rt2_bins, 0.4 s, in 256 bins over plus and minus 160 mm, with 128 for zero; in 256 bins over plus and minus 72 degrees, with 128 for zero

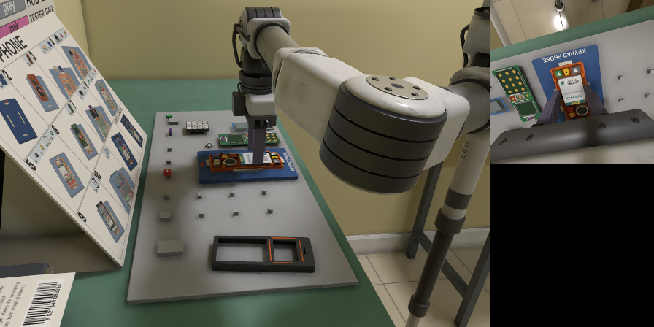R 581 -150 42, 0 -1 -100, 0 100 -1, 44. Camera 702 520 381, -13 -87 -47, -99 14 3

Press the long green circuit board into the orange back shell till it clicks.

0 126 76 137 128 128 128 122
